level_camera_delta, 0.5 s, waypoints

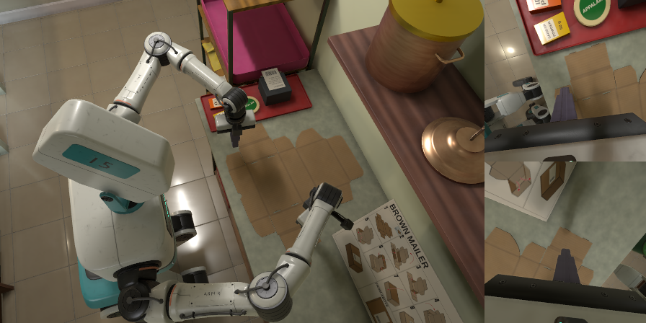R 240 1133 342, -1 100 -1, -76 -1 -66, 0. L -1 1145 657, 0 100 0, 98 0 20, 0. Base. Camera 1215, 2 89 45, 100 -2 0

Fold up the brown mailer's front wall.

R548541542501538499500 L501530515500480500500 B500500500
